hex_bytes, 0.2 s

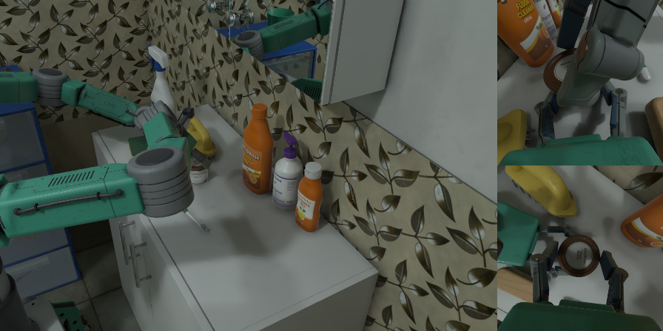R -125 757 1070, 35 82 45, 79 0 -61, 69. L -128 810 1073, 67 42 -61, -68 0 -74, 61. Camera 1679, 2 59 81, 100 -3 0

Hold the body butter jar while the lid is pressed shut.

7E580382880080080086A8008008008008008008F9
